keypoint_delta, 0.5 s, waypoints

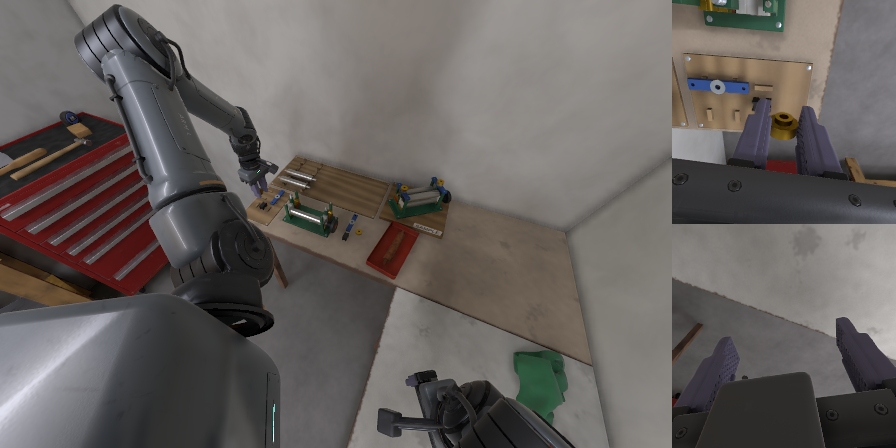R 154 511 -28, 0 100 0, 15 0 -99, 94. L -288 602 625, -1 100 0, -51 0 -86, 27. Base. Head 82 52. Camera 755, 0 79 61, 100 0 0

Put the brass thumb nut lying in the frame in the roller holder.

R500500500 L484571500508500528494500470 B500500500 E499500
